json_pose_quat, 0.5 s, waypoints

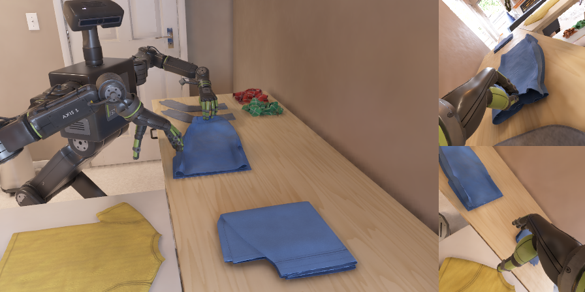R 401 -289 985, 1 -1 -100, 65 76 0, 96, tips 15 -12 123, 21 106 124, 4 106 125, -13 107 122, -28 104 102. L 283 395 834, 14 -25 -96, -49 82 -29, 0, tips 16 -39 124, 23 -51 126, 8 -50 126, -13 -47 122, -28 -49 109. Base. Camera 877 -1128 1423, -30 86 -41, 95 32 -2
{"right": {"position": [0.401, -0.289, 0.985], "rotation": [0.004, 0.343, 0.939, -0.001], "gripper": 0.096, "thumb": [0.015, -0.012, 0.123], "index": [0.021, 0.106, 0.124], "middle": [0.004, 0.106, 0.125], "ring": [-0.013, 0.107, 0.122], "little": [-0.028, 0.104, 0.102]}, "left": {"position": [0.283, 0.395, 0.834], "rotation": [0.032, -0.264, 0.954, -0.141], "gripper": 0.000, "thumb": [0.016, -0.039, 0.124], "index": [0.023, -0.051, 0.126], "middle": [0.008, -0.050, 0.126], "ring": [-0.013, -0.047, 0.122], "little": [-0.028, -0.049, 0.109]}, "base": [0.000, 0.000, 0.000]}

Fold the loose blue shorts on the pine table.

{"right": {"position": [0.400, -0.289, 0.985], "little": [-0.028, 0.105, 0.102]}, "left": {"position": [0.274, 0.409, 0.812], "rotation": [0.038, -0.263, 0.950, -0.162], "thumb": [0.020, -0.075, 0.105], "index": [0.019, -0.031, 0.115], "middle": [0.005, -0.038, 0.120], "little": [-0.028, -0.048, 0.109]}}
